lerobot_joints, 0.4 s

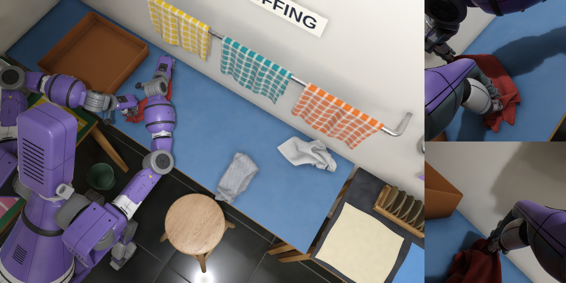R joints 113 3 -61 54 33 -41 29, 796 82 832, 43 19 -88, 81 36 47, 0, tips 15 40 126, 22 52 126, 1 50 126, -13 47 122. L joints 142 45 -104 120 64 -59 60, 544 76 798, 1 0 -100, -92 40 -1, 0, tips 15 -39 125, 21 -53 126, 2 -49 125, -12 -47 121. Torso joints 215. Base. Camera 209 -551 2126, 30 19 -93, 57 -82 1
{"right_j1.pos": 112.9, "right_j2.pos": 3.0, "right_j3.pos": -60.7, "right_j4.pos": 53.7, "right_j5.pos": 32.9, "right_j6.pos": -41.3, "right_j7.pos": 29.3, "right_grip.pos": 0, "right_thumb_x.pos": 14.6, "right_thumb_y.pos": 40.5, "right_thumb_z.pos": 126.0, "right_index_x.pos": 21.8, "right_index_y.pos": 52.3, "right_index_z.pos": 126.3, "right_middle_x.pos": 1.3, "right_middle_y.pos": 50.4, "right_middle_z.pos": 126.4, "right_ring_x.pos": -12.6, "right_ring_y.pos": 46.6, "right_ring_z.pos": 122.0, "left_j1.pos": 142.2, "left_j2.pos": 45.4, "left_j3.pos": -104.0, "left_j4.pos": 119.6, "left_j5.pos": 63.6, "left_j6.pos": -59.4, "left_j7.pos": 60.4, "left_grip.pos": 0, "left_thumb_x.pos": 15.4, "left_thumb_y.pos": -38.8, "left_thumb_z.pos": 124.9, "left_index_x.pos": 21.1, "left_index_y.pos": -52.6, "left_index_z.pos": 126.3, "left_middle_x.pos": 2.2, "left_middle_y.pos": -49.4, "left_middle_z.pos": 124.8, "left_ring_x.pos": -12.3, "left_ring_y.pos": -46.7, "left_ring_z.pos": 121.4, "t1.pos": 215.3, "forward.pos": 0.0, "left.pos": 0.0, "turn_left.pos": 0.0}

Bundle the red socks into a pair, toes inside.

{"right_j1.pos": 112.5, "right_j2.pos": 2.9, "right_j3.pos": -60.7, "right_j4.pos": 53.1, "right_j5.pos": 32.8, "right_j6.pos": -40.5, "right_j7.pos": 29.0, "right_grip.pos": 39, "right_thumb_x.pos": 15.2, "right_thumb_y.pos": 18.0, "right_thumb_z.pos": 124.1, "right_index_x.pos": 21.4, "right_index_y.pos": 75.9, "right_index_z.pos": 125.0, "right_middle_x.pos": 4.0, "right_middle_y.pos": 73.7, "right_middle_z.pos": 125.2, "right_ring_x.pos": -12.3, "right_ring_y.pos": 74.6, "right_ring_z.pos": 122.5, "left_j1.pos": 142.0, "left_j2.pos": 45.3, "left_j3.pos": -104.2, "left_j4.pos": 119.5, "left_j5.pos": 63.5, "left_j6.pos": -59.3, "left_j7.pos": 60.5, "left_grip.pos": 0, "left_thumb_x.pos": 20.5, "left_thumb_y.pos": -78.7, "left_thumb_z.pos": 102.8, "left_index_x.pos": 18.6, "left_index_y.pos": -27.0, "left_index_z.pos": 113.1, "left_middle_x.pos": 4.9, "left_middle_y.pos": -39.4, "left_middle_z.pos": 118.8, "left_ring_x.pos": -12.2, "left_ring_y.pos": -46.8, "left_ring_z.pos": 121.1, "t1.pos": 215.2, "forward.pos": -0.2, "left.pos": 0.0, "turn_left.pos": 0.0}
